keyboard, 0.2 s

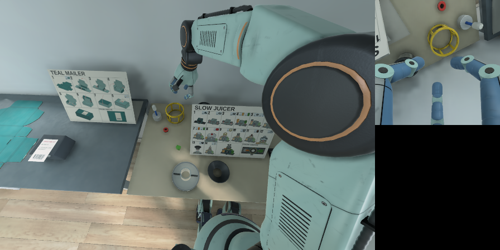R -23 411 445, -19 97 15, -53 -23 82, 46, tips 0 -31 146, 27 15 146, -27 15 146. Base. Camera 1462, 0 85 53, 100 0 0

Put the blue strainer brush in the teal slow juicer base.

> a39 f25 w12 i1 q4
